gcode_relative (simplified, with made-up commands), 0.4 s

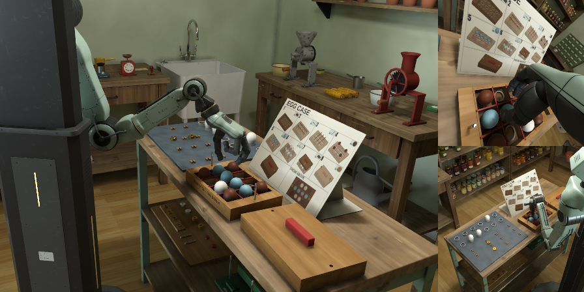R 103 -541 108, 0 0 -100, -19 -98 0, 46, tips 19 23 148, 31 89 150, 8 89 150, -14 48 79. Base. Camera -1223 -587 674, 93 6 -37, 8 -100 4

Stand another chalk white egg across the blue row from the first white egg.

G91 G1 X93.6 Y-18.3 Z-0.7 A0.0 B0.1 C0.4 S46.3
